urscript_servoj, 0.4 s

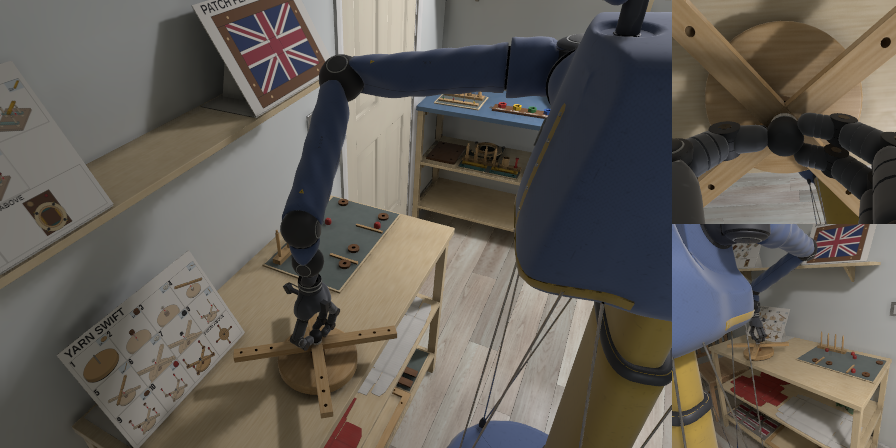R joints 87 1 -121 94 -60 -5 -66, 631 149 104, 0 -1 -100, -36 -93 1, 23, tips 0 -25 158, 15 21 160, -15 20 160. Torso joints 943. Base. Camera 282 993 1112, 25 -78 -58, -96 -28 -4
servoj([1.5250, 0.0208, -2.1061, 1.6487, -1.0476, -0.0882, -1.1583])
rq_move(217)
set_thumb([0.000, -0.025, 0.158])
set_index([0.015, 0.021, 0.160])
set_middle([-0.015, 0.020, 0.160])
set_torso([0.943])
set_base([0.000, 0.000, 0.0000])

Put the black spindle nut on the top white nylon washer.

servoj([1.4392, 0.0653, -1.9888, 1.6418, -1.1592, -0.1651, -0.3627])
rq_move(241)
set_thumb([0.000, -0.015, 0.154])
set_index([0.015, 0.011, 0.155])
set_middle([-0.015, 0.012, 0.156])
set_base([0.000, 0.000, -0.0003])
